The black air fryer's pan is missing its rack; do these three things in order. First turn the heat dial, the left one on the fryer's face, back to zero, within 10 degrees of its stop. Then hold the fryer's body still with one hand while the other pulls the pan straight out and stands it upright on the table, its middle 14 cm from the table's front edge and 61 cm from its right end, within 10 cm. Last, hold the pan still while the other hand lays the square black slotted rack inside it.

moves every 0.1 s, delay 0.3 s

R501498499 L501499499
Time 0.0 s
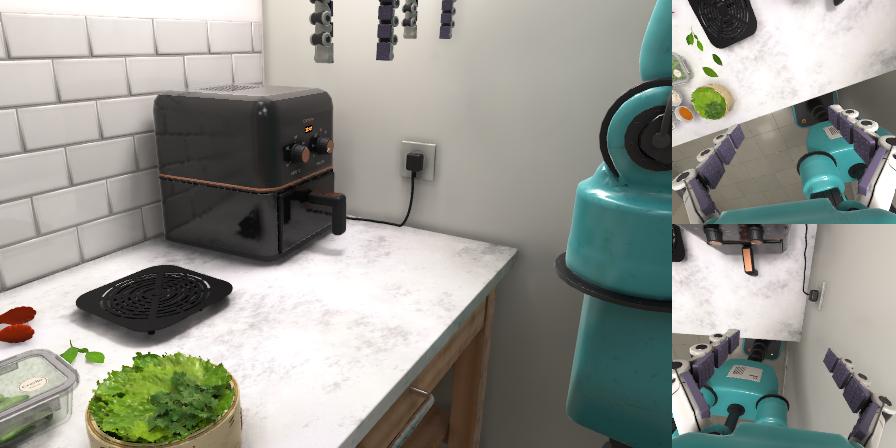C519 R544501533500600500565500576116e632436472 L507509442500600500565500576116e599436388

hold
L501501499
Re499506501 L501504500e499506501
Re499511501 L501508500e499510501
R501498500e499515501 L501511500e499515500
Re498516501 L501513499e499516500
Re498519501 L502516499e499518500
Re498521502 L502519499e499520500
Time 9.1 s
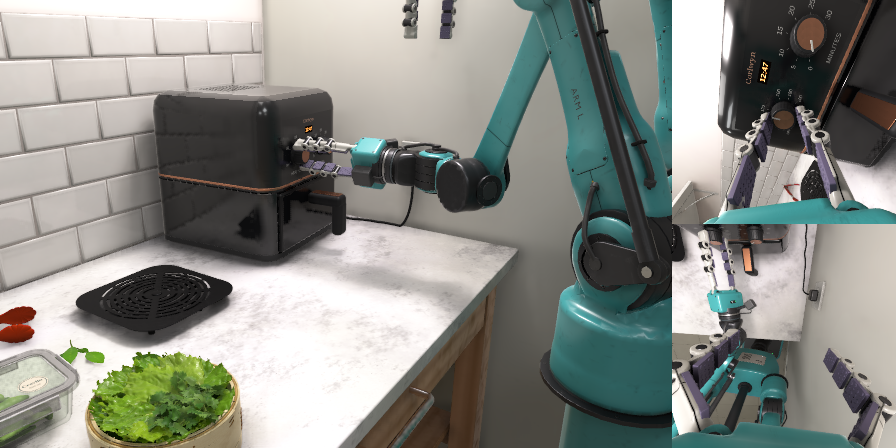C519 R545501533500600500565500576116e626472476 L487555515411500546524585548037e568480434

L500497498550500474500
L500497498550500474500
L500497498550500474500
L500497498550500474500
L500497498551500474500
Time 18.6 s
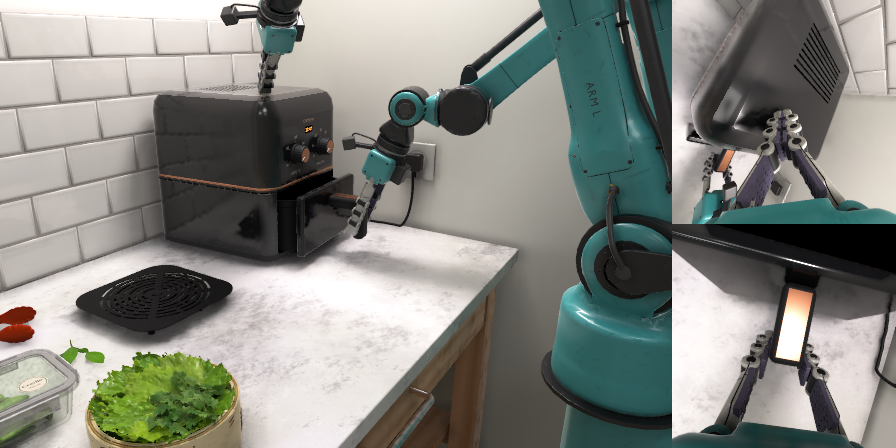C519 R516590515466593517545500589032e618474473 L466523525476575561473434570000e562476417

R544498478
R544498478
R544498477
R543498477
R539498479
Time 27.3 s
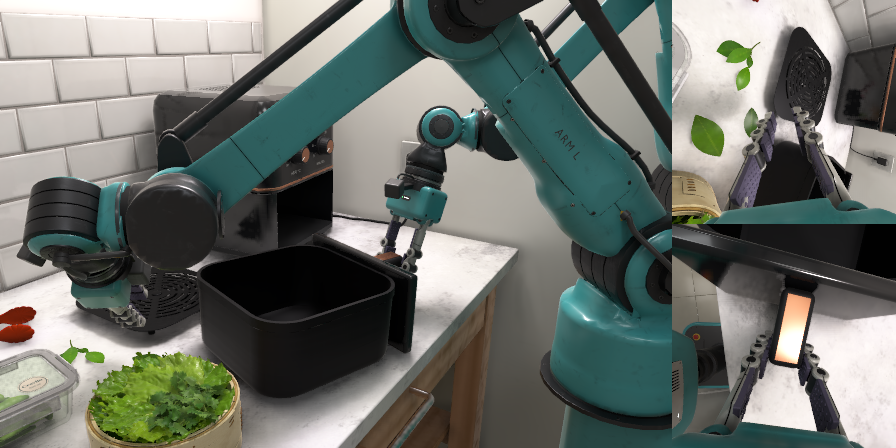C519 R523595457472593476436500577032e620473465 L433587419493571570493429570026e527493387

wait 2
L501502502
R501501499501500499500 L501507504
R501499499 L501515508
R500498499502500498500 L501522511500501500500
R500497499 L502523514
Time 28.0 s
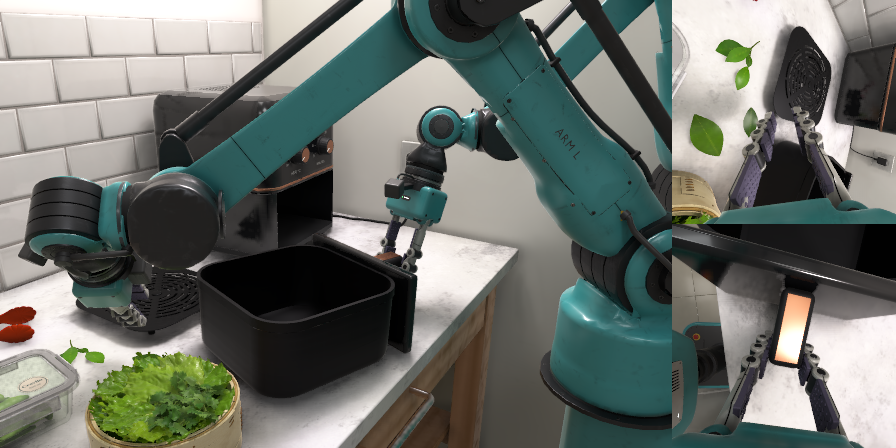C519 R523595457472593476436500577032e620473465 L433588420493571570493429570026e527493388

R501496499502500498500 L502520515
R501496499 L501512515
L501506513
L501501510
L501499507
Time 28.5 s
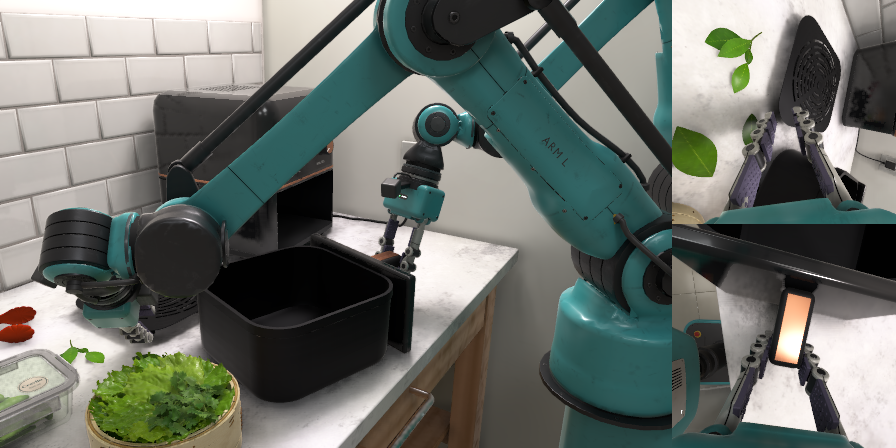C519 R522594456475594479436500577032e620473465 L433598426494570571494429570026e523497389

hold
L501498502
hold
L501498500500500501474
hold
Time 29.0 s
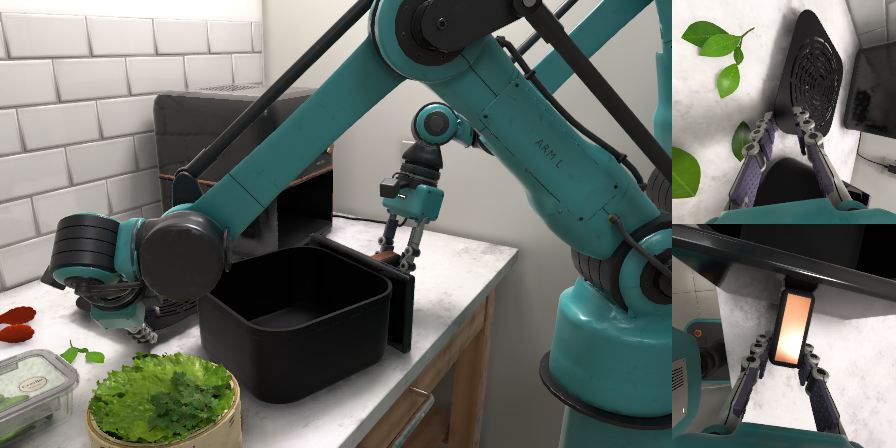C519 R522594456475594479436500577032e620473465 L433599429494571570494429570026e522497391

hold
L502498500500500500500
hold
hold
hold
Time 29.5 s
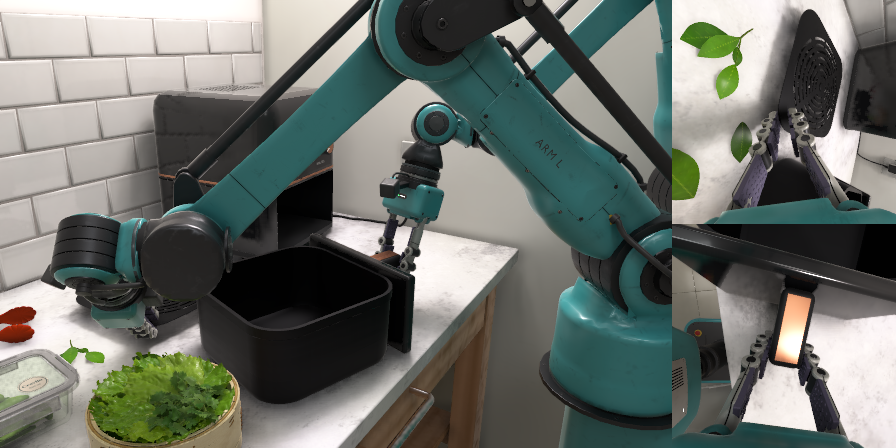C519 R522594456475594479436500577032e620473465 L433599429493570571494429570013e522497391

hold
L501496500500500500500
L501492501502500500500
L501483502505500501500
L501473504510500501500
L501462505514500502500
L501454506517500502500
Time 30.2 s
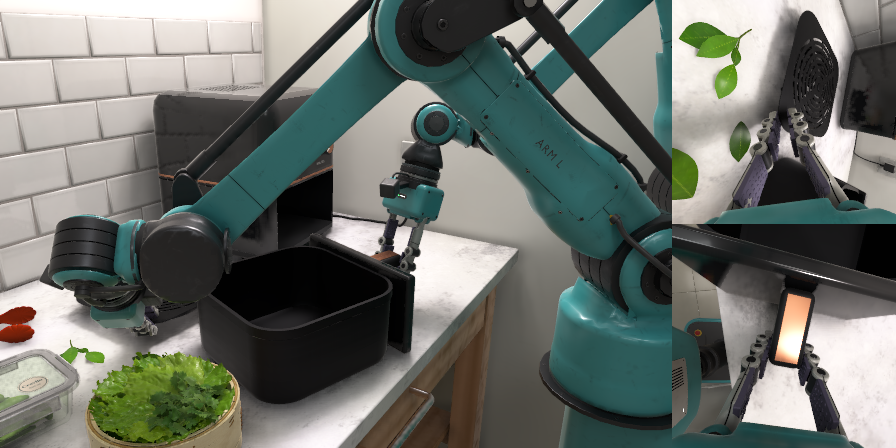C519 R522594456475595479436500577032e620473465 L433597429493567574494426567011e522497390

L501449505517500501500
L501445504514500501500
L501445503510500501500
L502448501506500501500
L502456501
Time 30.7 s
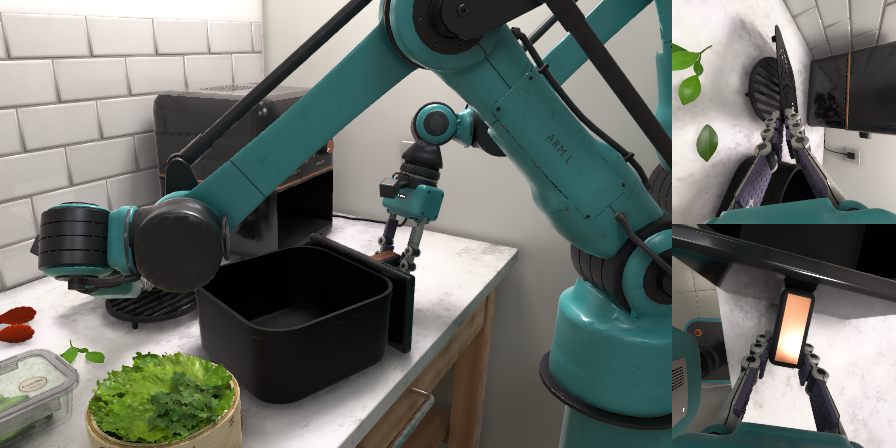C519 R522594456475595479436500577032e620473465 L433577432492548587496412548003e526494388

L502467500
L501480500
L501490500
hold
hold
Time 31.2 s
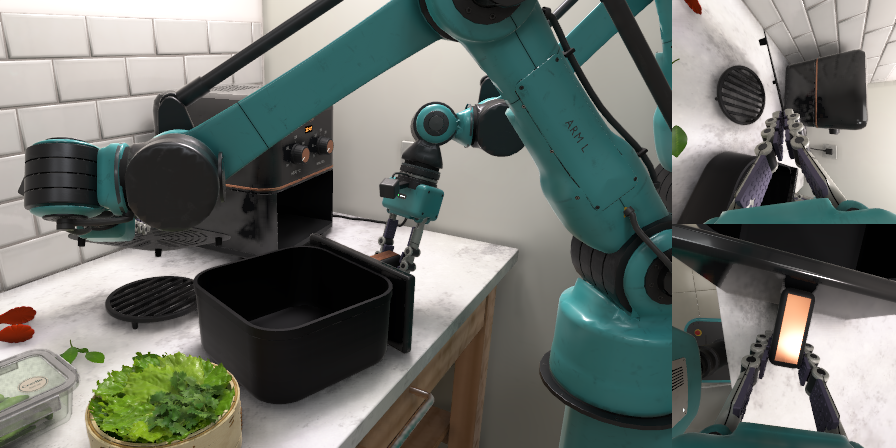C519 R522594456475595479436500577032e620473465 L433560432492544589496410544003e533488388

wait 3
R503497501
hold
L502497500
R502497500
hold
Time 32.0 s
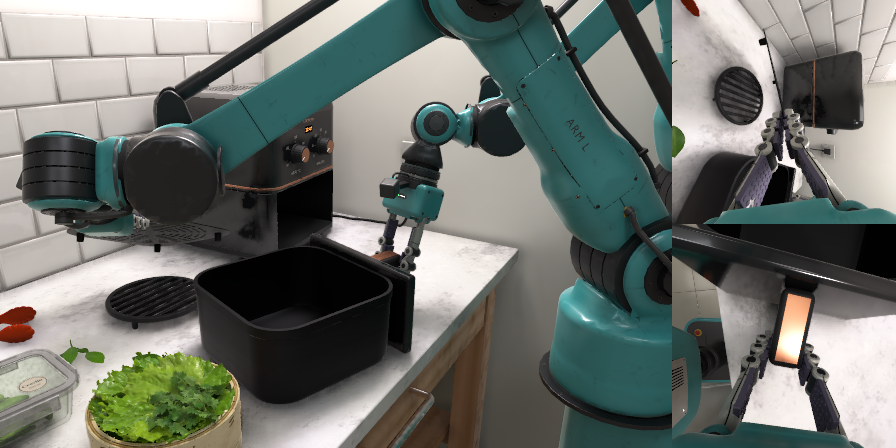C519 R523594456475595479436500577032e620473465 L433560432492544589496410544003e533488388

hold
L504494499501501500500
L507489497500501500500
L513480493499502500500
L519471490498503500500
L525462488497504499500
L529456486496504499500
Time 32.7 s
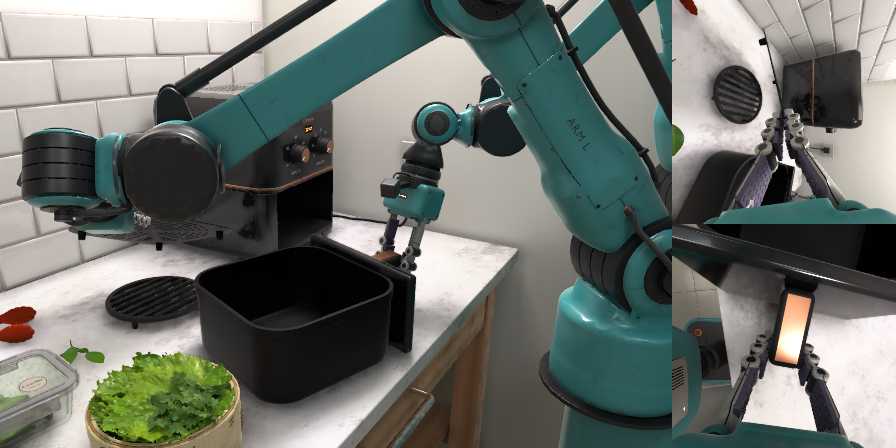C519 R523594456475595479436500577032e620473465 L434558432493545589496411544003e535486388

L531452484495504499500
L532451483495505499500
L534454483495506499500
L537459482495506499500
L542468479494506498500
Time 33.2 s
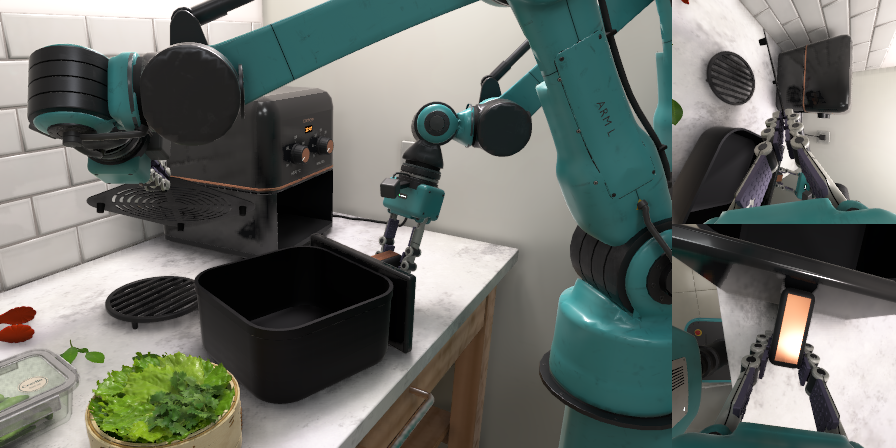C519 R523594456475595479436500577032e620473465 L445540425499551586498414551003e549478389

L547476476492507498500
L551485473491508498500
L553493472491509498500
L549503475492508498500
L541512479493507498500
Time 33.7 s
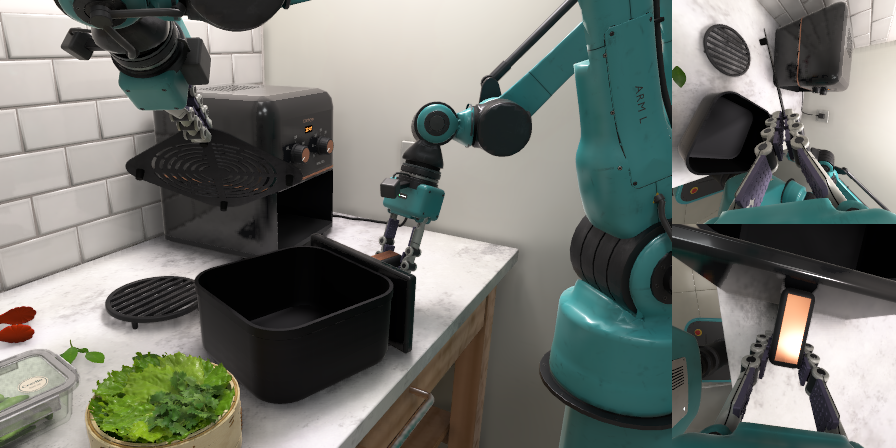C519 R523594456475595479436500577032e620473465 L463525416508561579501421561003e563473390

L529522485495505498500
L518531491497503499500
L509537496
L504540498
L502540499
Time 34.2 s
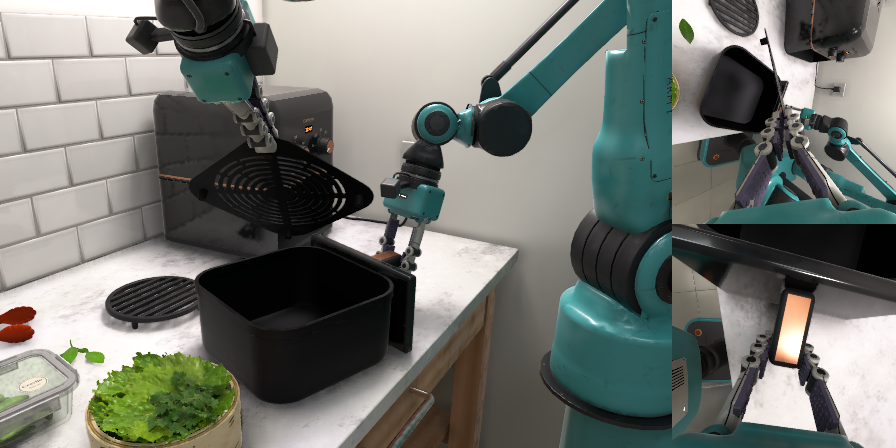C519 R523594456475595479436500577032e620473465 L482530406518569570506428569003e572471391

L502538500
L502533500
L502527500
L501520500
L501514500
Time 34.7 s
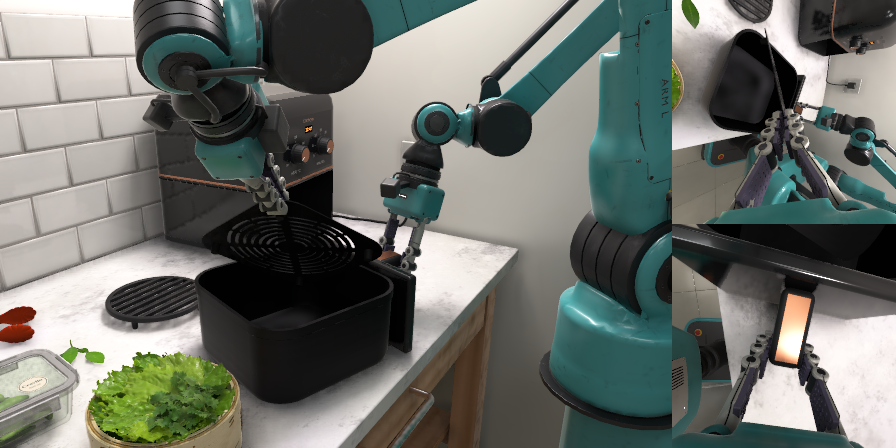C519 R523594456475595479436500577032e620473465 L483549406518569570506428570003e567472390

L502508500
L502503500
hold
hold
hold
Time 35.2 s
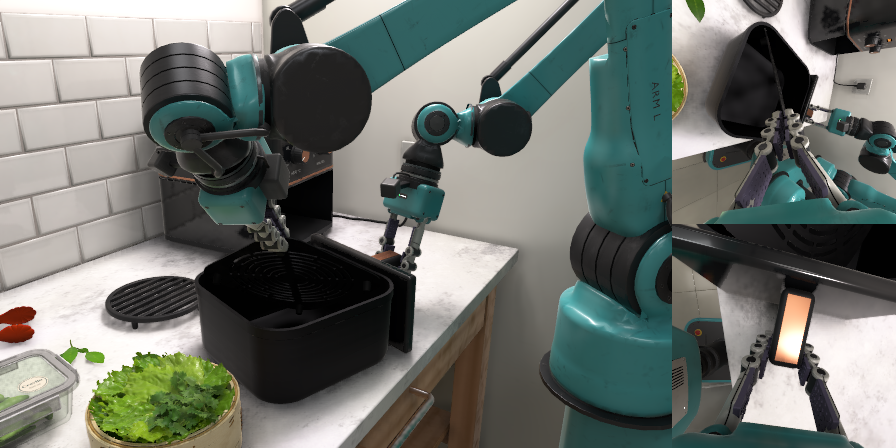C519 R523594456475595479436500577032e620473465 L483558406518570569506429570003e564473389

L501504497498501501500
L501511494496501502500
L501518491494502502500
L501521491493502503500
L501523491492502503500
L501523492492501503500
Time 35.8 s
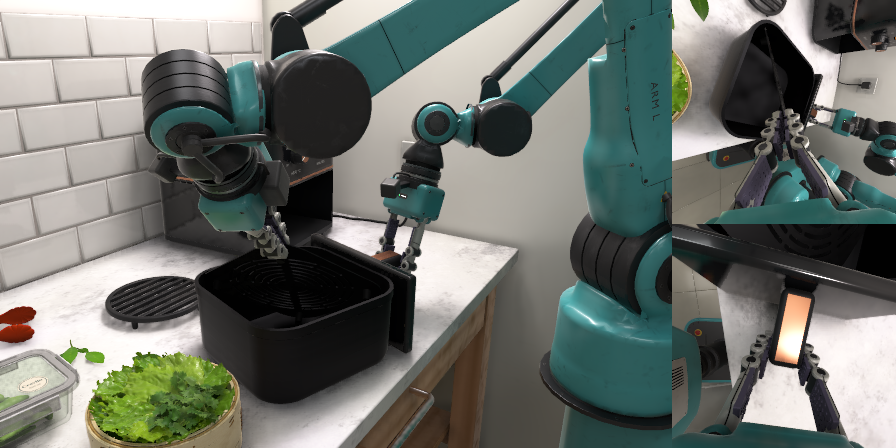C519 R523594456475595479436500577032e620473465 L483561404518572567508431572003e563473389

L501522493492501503500
L501520495492501503500
L501516497494501503500
L501511498495501502510
L501505498496501501500
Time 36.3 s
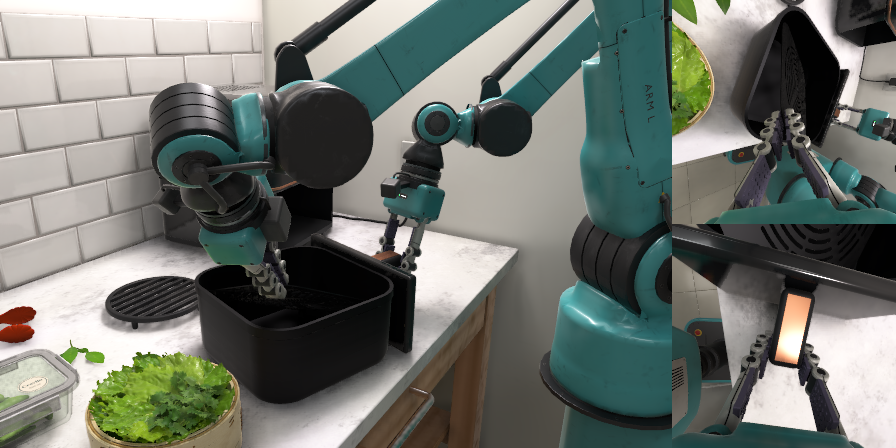C519 R523594456475595479436500577032e620473465 L483572400517579559512439578006e561474388

L501499498
L501491497
L500484495
L500474494
L499466493
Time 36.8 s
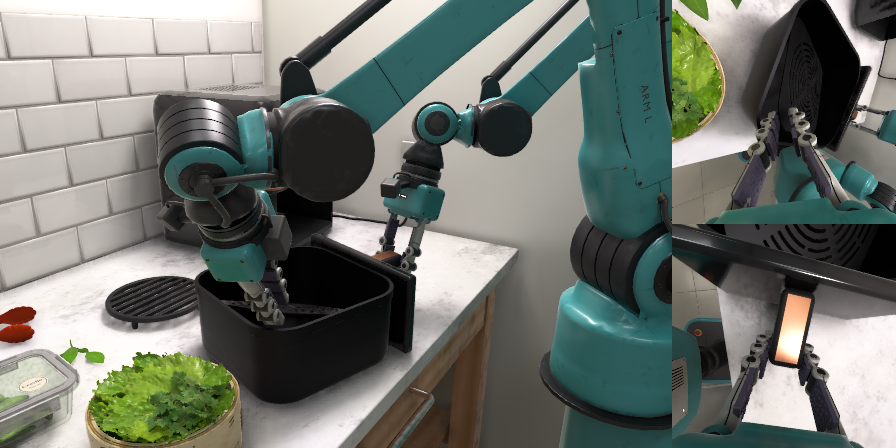C519 R523594456475595479436500577032e620473465 L482576399516583554514444582016e561474389

L500459492
L499457490500500501540
L498459486500500501540
L496464482501500500540
L495472479501500500540
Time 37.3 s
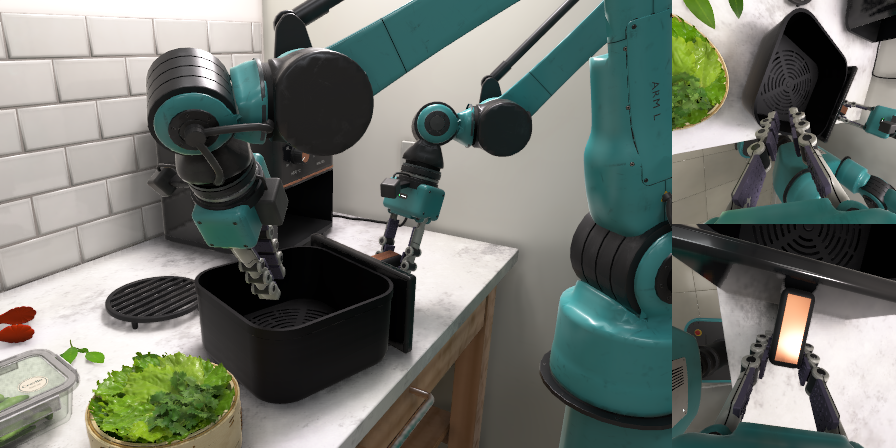C519 R523594456475595479436500577032e620473465 L481562396516583553514445582016e567472390

R502497500500500500530 L495478480501500500522
L497485484
R502496501 L499490490
R503493502 L500494495
R504487503
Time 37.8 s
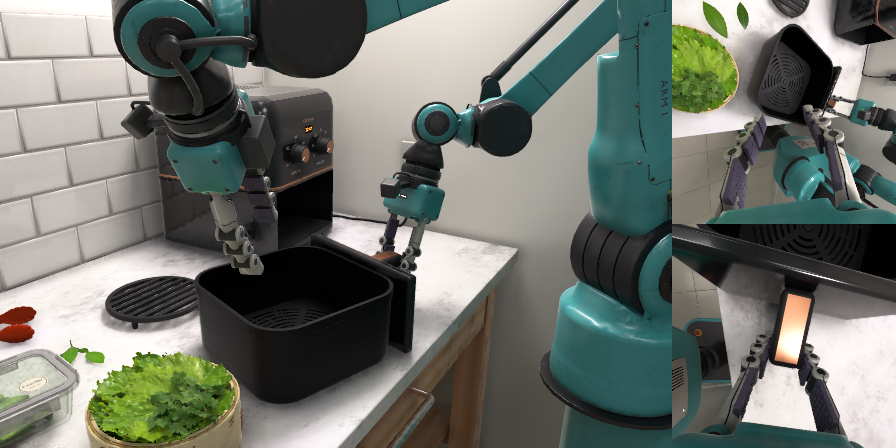C519 R523593456475595479436500577040e620473465 L479549388515583554515444582060e567472388

R507476505
R510465507
R514454510
R515448511
R515449511
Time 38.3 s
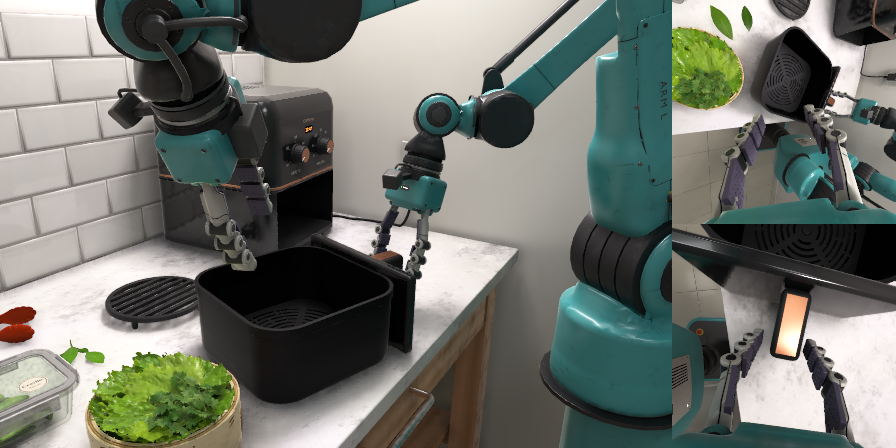C519 R524588457475595479436500577062e628471465 L478548386515583554514444582060e566472388

R513455509
R510467507
R507477504
R504488502
R503494501
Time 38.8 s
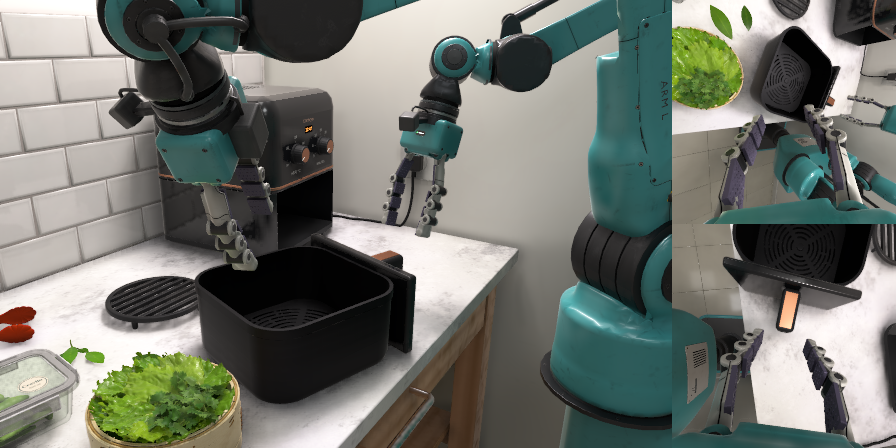C519 R530566462475595479436500577062e645469463 L479548386515583554514444581060e566472388

hold
hold
hold
hold
R501499500
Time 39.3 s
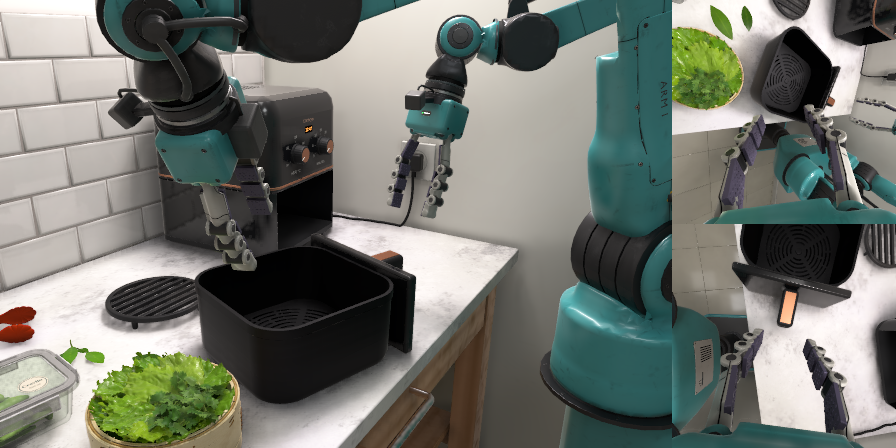C519 R531562463475595479436500577062e647470463 L478548386515583554514444582060e566472388

hold
R501499500
R501499500
hold
hold
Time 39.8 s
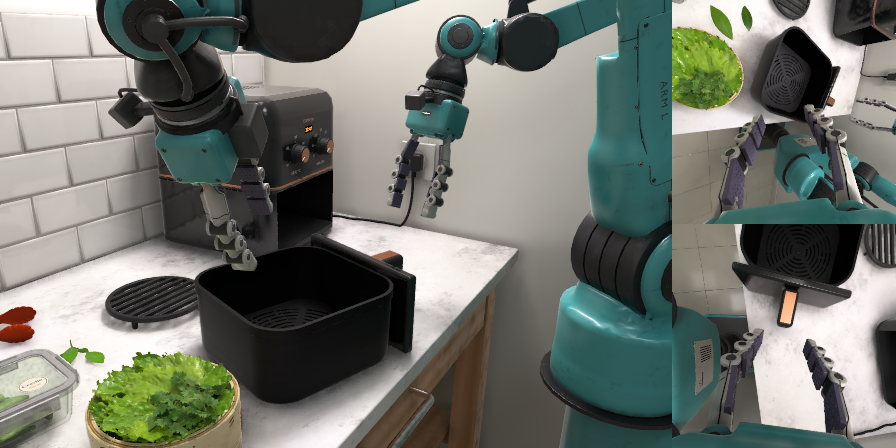C519 R531563463475595479436500577062e647469463 L478548386515583554514444582060e566472388

hold
hold
hold
hold
hold
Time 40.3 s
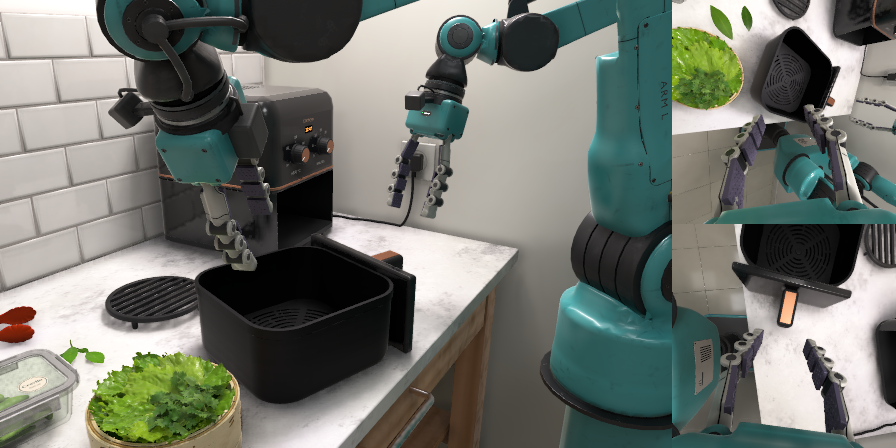C519 R531563463475595479436500577062e647469463 L478548386515583554514444582060e566472388

done
